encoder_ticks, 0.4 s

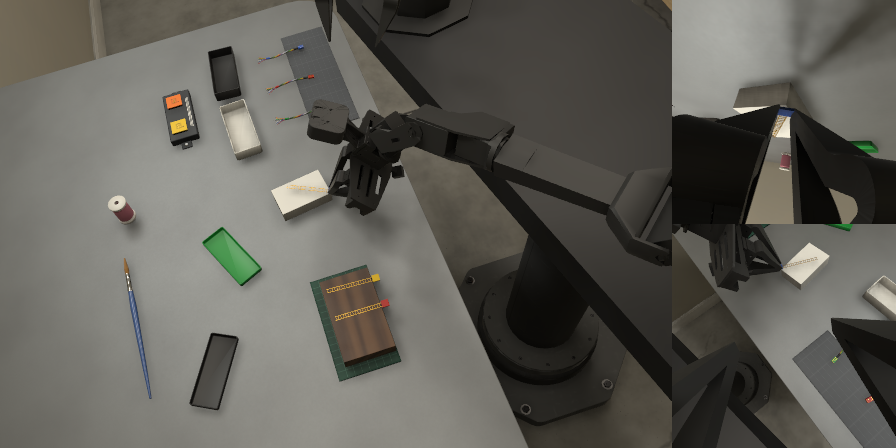R joints 37 -33 138 9 34 158, 297 -269 1015, 47 47 -75, 77 -63 9, 66. L joints 64 57 39 -22 48 34, 419 -137 887, 51 -41 -76, 63 78 0, 9. Camera 580 359 1627, -15 -50 -85, -87 47 -12
2468,1671,3618,2155,2436,3847,66,2776,2698,2490,1800,2597,2439,9

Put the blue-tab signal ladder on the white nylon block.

2468,1671,3618,2155,2436,3847,66,2771,2705,2484,1812,2595,2429,7
